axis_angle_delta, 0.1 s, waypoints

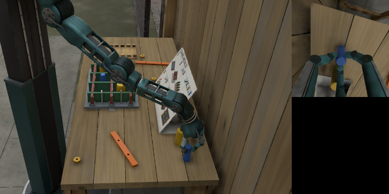R 681 37 71, 0 0 -100, -98 -21 0, 24, tips 0 -19 153, 19 11 152, -18 10 153. Base. Camera 889 -981 1054, -31 75 -58, 91 41 5

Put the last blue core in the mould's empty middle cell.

position: 0.0 0.0 0.4; rotation: 0.28 0.63 0.72 0.7; gripper: 0.8; thumb: 0.0 2.5 -1.5; index: -3.0 -1.7 -2.1; middle: 3.0 -1.7 -2.2
